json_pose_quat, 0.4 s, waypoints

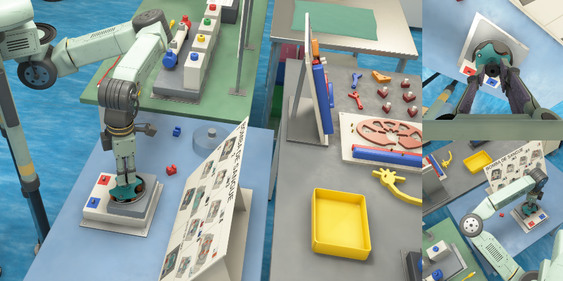R 307 -447 126, 0 0 -100, -16 -99 0, 29. Base. Camera 41 -1254 975, 41 63 -66, 86 -50 6
{"arm": {"position": [0.307, -0.447, 0.126], "rotation": [0.001, 0.997, -0.081, -0.002], "gripper": 0.029}, "base": [0.000, 0.000, 0.000]}

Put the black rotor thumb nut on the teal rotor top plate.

{"arm": {"position": [0.307, -0.446, 0.116], "gripper": 0.000}}
